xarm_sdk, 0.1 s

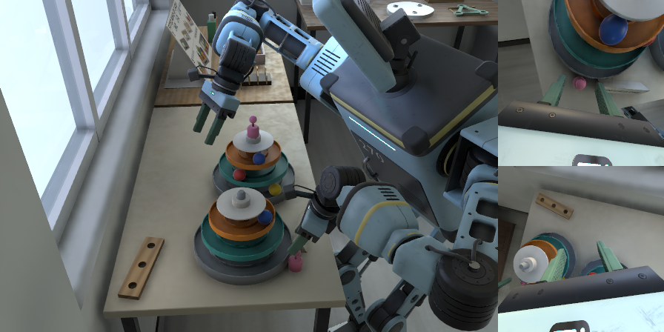R 514 -230 1032, 49 2 -87, 5 -100 0, 58. L 416 69 877, 28 -31 -91, -72 -69 1, 56. Base. Camera 859 715 1649, -36 -73 -58, -89 46 -1
right.set_servo_cartesian([513.6, -230.0, 1032.2, 179.7, -29.3, 3.1])
right.set_gripper_position(451)
left.set_servo_cartesian([416.0, 68.6, 877.0, 179.6, -24.6, -46.2])
left.set_gripper_position(431)
base.move(0.0, 0.0, 0.0)

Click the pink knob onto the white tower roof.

right.set_servo_cartesian([513.7, -230.0, 1032.1, 179.8, -29.3, 3.1])
left.set_servo_cartesian([416.1, 67.5, 872.6, 179.6, -24.6, -46.2])
